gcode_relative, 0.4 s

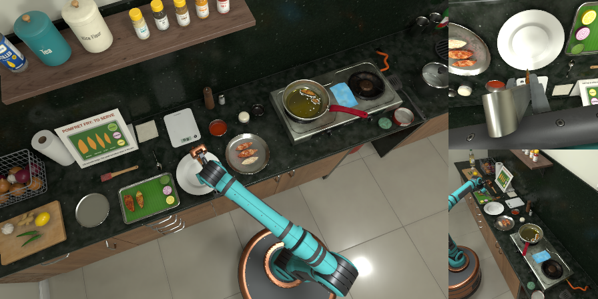R 507 295 284, 38 9 -92, -26 96 -1, 19. Base. Camera 76 264 1498, 39 -5 -92, -25 -97 -6

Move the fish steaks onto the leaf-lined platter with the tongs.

G91 G1 X-31.8 Y113.1 Z-12.4 A0.0 B0.3 C-3.1 S9.1
